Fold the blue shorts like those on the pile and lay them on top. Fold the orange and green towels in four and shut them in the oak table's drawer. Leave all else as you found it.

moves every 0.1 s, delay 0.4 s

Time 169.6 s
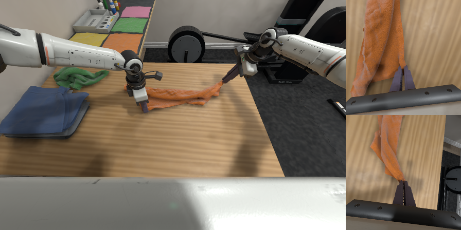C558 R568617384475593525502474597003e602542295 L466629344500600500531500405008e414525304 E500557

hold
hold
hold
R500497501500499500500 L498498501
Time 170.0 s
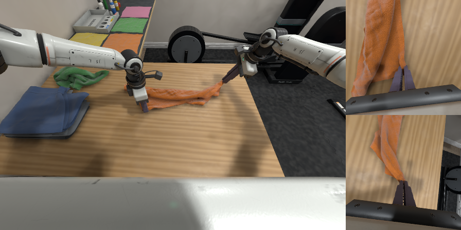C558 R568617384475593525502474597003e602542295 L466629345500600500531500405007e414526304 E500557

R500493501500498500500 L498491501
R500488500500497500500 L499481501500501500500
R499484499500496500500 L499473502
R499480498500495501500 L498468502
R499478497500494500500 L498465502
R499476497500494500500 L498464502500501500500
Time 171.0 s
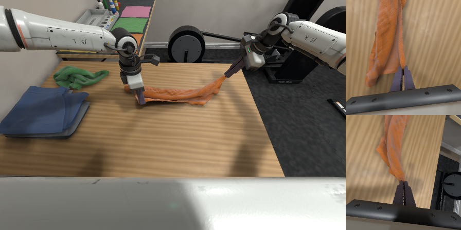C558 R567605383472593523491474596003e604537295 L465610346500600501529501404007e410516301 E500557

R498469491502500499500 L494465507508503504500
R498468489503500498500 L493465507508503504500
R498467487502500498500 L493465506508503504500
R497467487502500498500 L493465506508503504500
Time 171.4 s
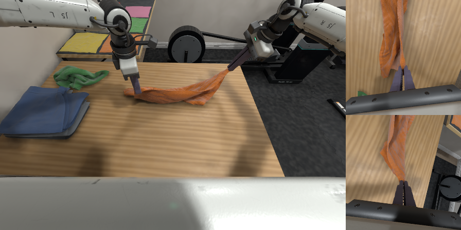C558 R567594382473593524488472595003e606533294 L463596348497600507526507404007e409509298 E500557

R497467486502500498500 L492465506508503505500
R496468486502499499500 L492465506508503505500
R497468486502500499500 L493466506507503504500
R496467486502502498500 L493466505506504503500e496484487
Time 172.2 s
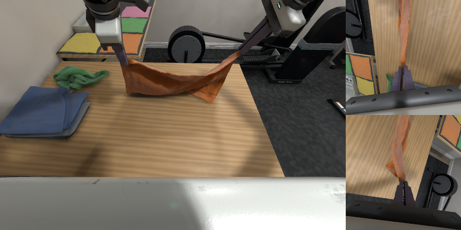C558 R564566370478592531487466593003e614521286 L457566353487594531515533407007e406493289 E500557

R495469484502506498500 L493468502503505500500
R494469484502506498500 L492469502503505500500
R494470483502505498500 L492471502502504501500
R494474485502504498500 L494475502502504501500
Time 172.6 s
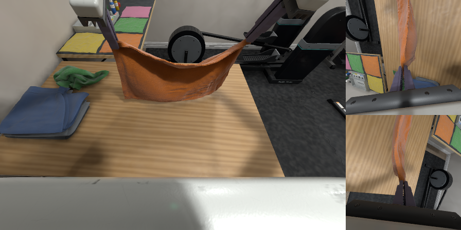C558 R563552364483592536493463593003e616514283 L454551354488592536508537408007e403488284 E500557

R496479488502504498500 L496480501502503500500
R497485492501503499500 L496486501501502500500
R497490494500502499500 L497490501501502500500
R499495497 L499495501
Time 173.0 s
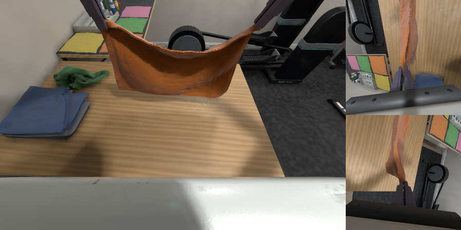C558 R560537356490591541499459591003e616507281 L450537355491591541500541409007e400485279 E500557

R500498499500500500500
R500500500
L500500500
hold
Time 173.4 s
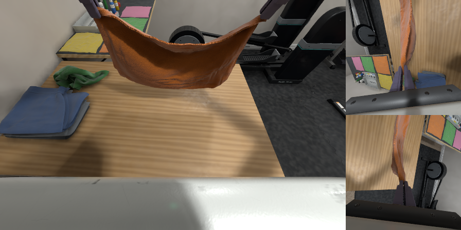C558 R559532353493591542502458591003e614505280 L449532355492590542498542409007e399485278 E500557

hold
E500494
E500477
E500458
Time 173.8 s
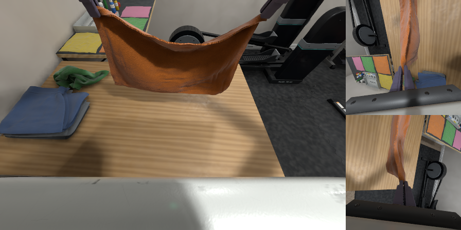C558 R559532353492590542502458591003e615505280 L449532356492590542498542409007e399485278 E500557

E500452
E500465
hold
hold
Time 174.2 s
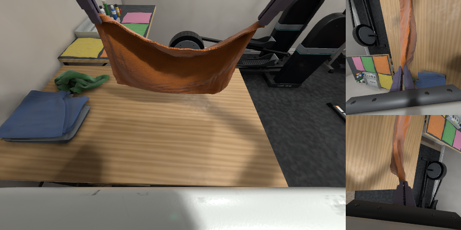C555 R559533352492590542502458591003e615505279 L449533355492590542498542409007e399485277 E500554

hold
hold
hold
hold
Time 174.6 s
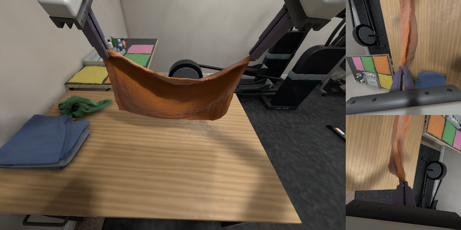C547 R559535350492590542502458591003e615508277 L449535352492590542498542409007e399488274 E500546

hold
hold
hold
hold
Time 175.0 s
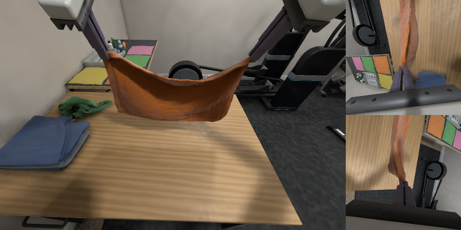C546 R559536350492590542502458591003e615508277 L449536352492590542498542409007e399488274 E500546

hold
hold
hold
hold
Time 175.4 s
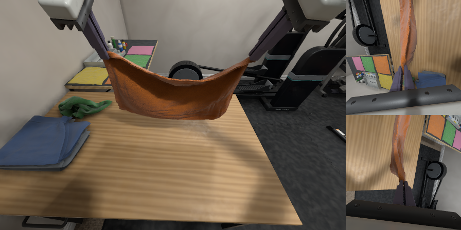C546 R559536350492590542502458591003e615508277 L449536352492590542498542409007e399488274 E500546

hold
hold
hold
hold
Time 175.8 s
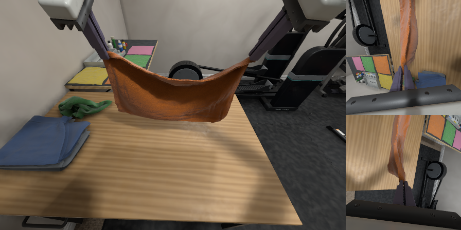C546 R559536350492590542502458591003e615508277 L449536352492590542498542409007e399488274 E500546

hold
hold
hold
hold
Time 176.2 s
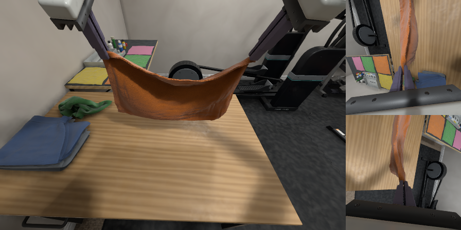C546 R559536350492590542502458591003e615508277 L449536352492590542498542409007e399488274 E500546

hold
hold
hold
hold
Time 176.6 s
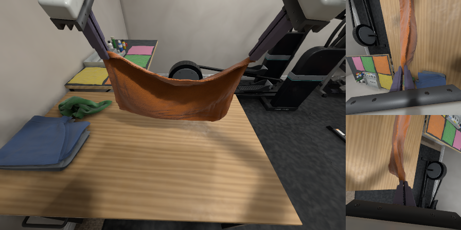C546 R559536350492590542502458591003e615508277 L449536352492590542498542409007e399488274 E500546

hold
hold
hold
hold
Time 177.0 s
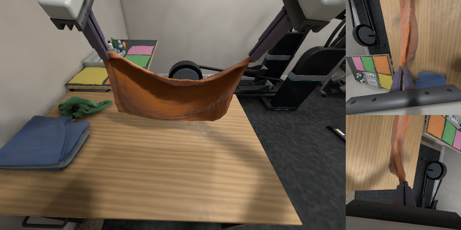C546 R559536350492590542502458591003e615508277 L449536352492590542498542409007e399488274 E500546

hold
hold
hold
hold
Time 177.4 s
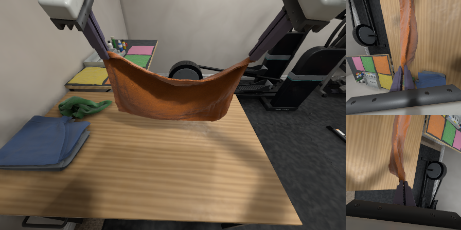C546 R559536350492590542502458591003e615508277 L449536352492590542498542409007e399488274 E500546

hold
hold
hold
hold
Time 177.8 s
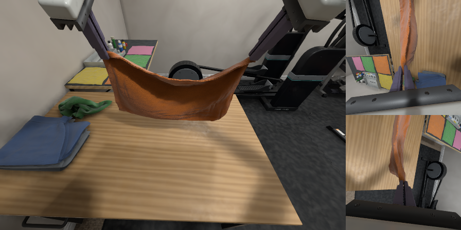C546 R559536350492590542502458591003e615508277 L449536352492590542498542409007e399488274 E500546

hold
hold
hold
hold
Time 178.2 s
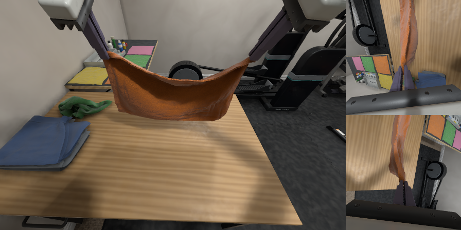C546 R559536350492590542502458591003e615508277 L449536352492590542498542409007e399488274 E500546

hold
hold
R500500495 L499501495499500500500
R501501490498500500500 L497501490498500500500
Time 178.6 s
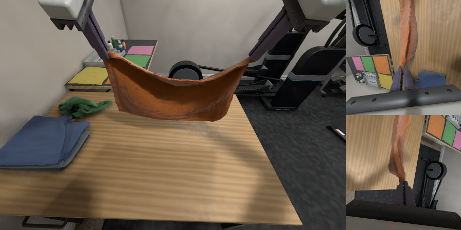C546 R559536350492590542502458591003e615508277 L449536352492590542498542409007e399488274 E500546

R501501485497500500500 L496501485497500500500
R500502480496500500500 L495502480496500500500e494497492
R501504476495500500500 L495504477495500500500
R502505474494500500500 L495505474494500500500
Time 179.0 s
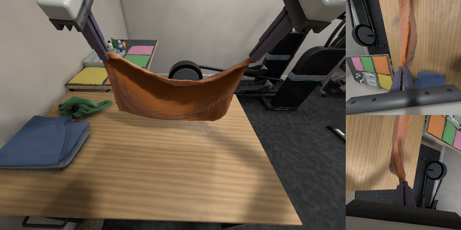C546 R559536348492591542502458591003e615508277 L449536351492591541498541409007e399488274 E500546

R501506474493500500500 L495506474493500501500
R501507474493500500500e506500492 L495507474493500501500
R501508474494500500500e506500492 L495508474493500500500
R501508474494501499500e505501494 L496508473493500500500
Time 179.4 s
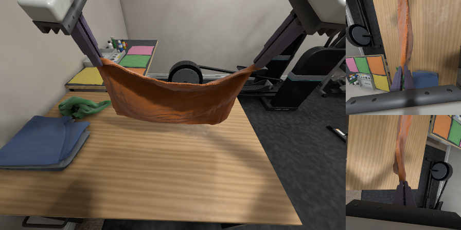C546 R559538338492594534502466594003e618509274 L446538341492593535498535406007e394488270 E500546

R501509474493501498500e503501496 L496509474493500500500
R502511474492500497500e502500497 L496511475493500500500
R502512475492500497500 L497512475492500500500
R502512476492501497500 L497512476493500501500
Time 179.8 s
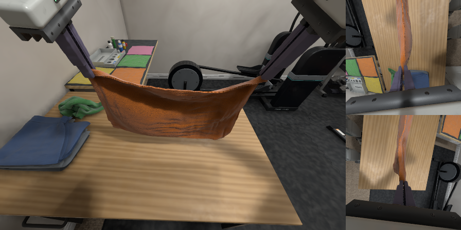C546 R560540328492596527502473596003e620509271 L444540331492596527498526404007e392489268 E500546

R501511479493501497500 L498511479494500501500
R501510483495500498500 L499509483495500500500
R500508488496500498500 L499507488496500500500
R501505492 L499505492497500500500
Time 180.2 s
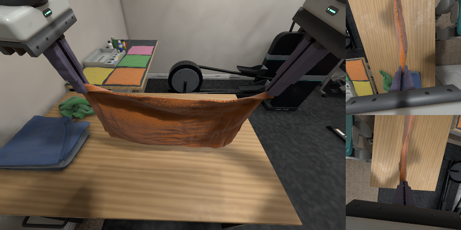C546 R561545317497599517502483599003e621509270 L443545320492598516498516401007e388490266 E500546

R500502496498500499500
L500501499
hold
hold
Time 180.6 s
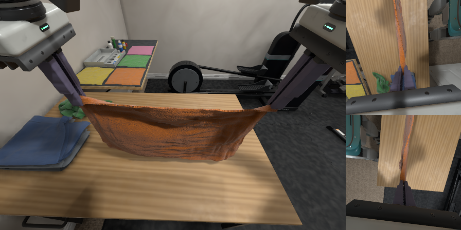C546 R561549310500600510502490599003e621510269 L443549313491599510497510401007e386492265 E500546

E500501
E500514
E500534
E500548
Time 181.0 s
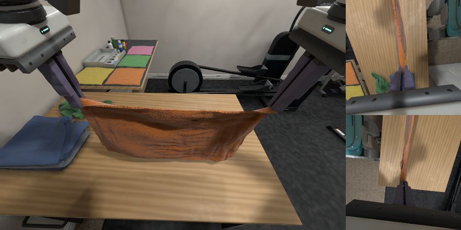C546 R561549310501600508502492600003e621510270 L443549312492599509498509400007e386492265 E500546

E500543
hold
hold
hold
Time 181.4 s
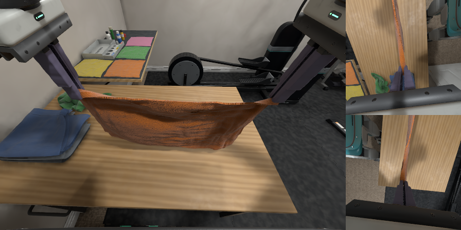C551 R561548311501600508502492600003e621509271 L443548314492599509498509400007e386491266 E500550

hold
hold
hold
hold
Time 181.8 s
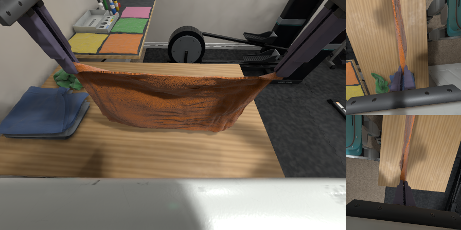C558 R561546313501600508502492600003e621507273 L443546316492599509497509400007e386489268 E500557

hold
hold
hold
hold
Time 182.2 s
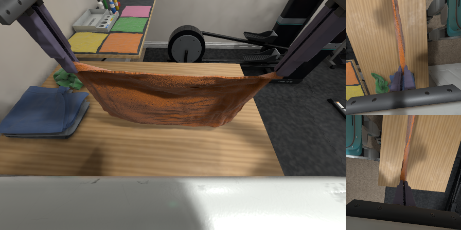C558 R561546313501600509502491600003e621507273 L443546316492599509497509400007e386489268 E500557

hold
hold
hold
hold
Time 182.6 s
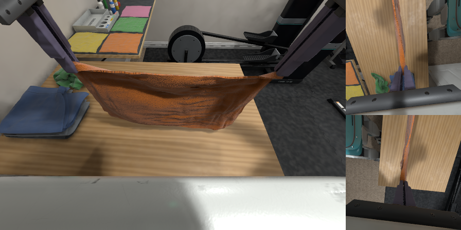C558 R561546313501600508502491600003e621507273 L443546316492599509497509400007e386489268 E500557

hold
hold
hold
hold
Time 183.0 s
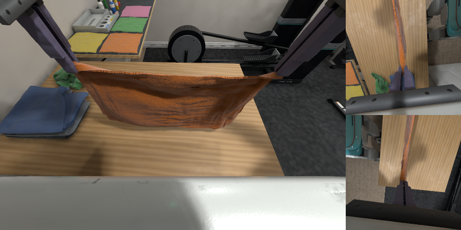C558 R561546313501600508502491600003e621507273 L443546316492599509497509400007e386489268 E500557

hold
hold
hold
hold
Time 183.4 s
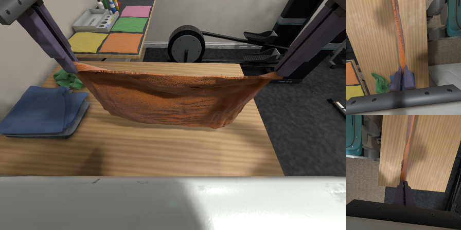C558 R561546313501600508502491600003e621507273 L443546316492599509497509400007e386489268 E500557

hold
hold
hold
R500505500 L500505500
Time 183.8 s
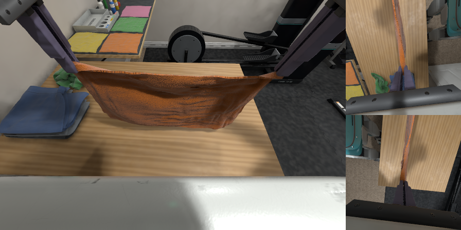C558 R561546313501600509502491600003e621507273 L443546316492599509497509400007e386489268 E500557

R500510500 L500510500e500500499
R500516500 L500515500
R500519500 L500519500
R500523501 L500524501
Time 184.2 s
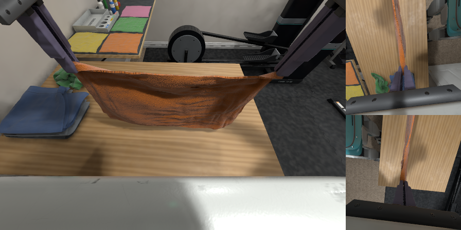C558 R561547313501600509502491600003e621507273 L443547316491599509497509400007e386489268 E500557

R501524504 L500525503
R501521512 L500520512
R501516519e498503505 L500515520
R500512524 L500512524
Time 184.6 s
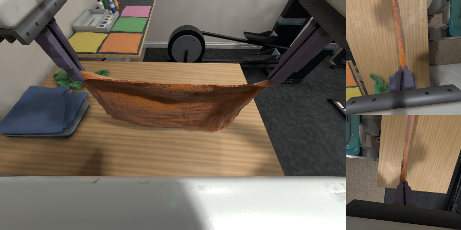C558 R561553313501600508502492600003e622509273 L442554316491599509497509400007e386490268 E500557

R500510525 L501510525500500500500
R501510525 L501510525
R501510525 L500510525e510501512
R501512524502500500500 L500512524501500500500
